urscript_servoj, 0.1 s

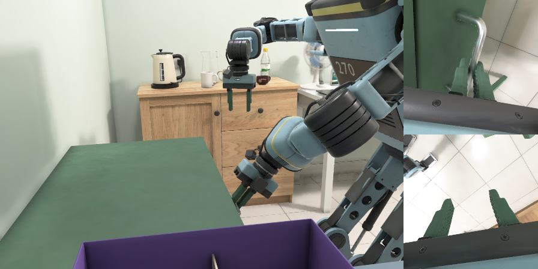R joints 119 71 -106 131 83 -80 -1, 369 -308 884, 0 0 -100, 89 -46 0, 56. L joints 87 22 -112 104 13 -76 18, 474 75 695, 64 1 -77, -77 -1 -64, 10. Torso joints 417. Base. Camera 649 921 1153, -11 -95 -28, -99 12 -4
servoj([2.0822, 1.2363, -1.8495, 2.2905, 1.4437, -1.3958, -0.0254]) # right
rq_move(125) # right
servoj([1.5260, 0.3878, -1.9568, 1.8064, 0.2322, -1.3204, 0.3161]) # left
rq_move(232) # left
set_torso([0.417])
set_base([0.000, 0.000, 0.0000])

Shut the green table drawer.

servoj([2.0809, 1.2345, -1.8502, 2.2863, 1.4441, -1.3945, -0.0279]) # right
servoj([1.5298, 0.3842, -1.9544, 1.7847, 0.2252, -1.3008, 0.3063]) # left
rq_move(255) # left
set_base([0.000, 0.000, -0.0001])
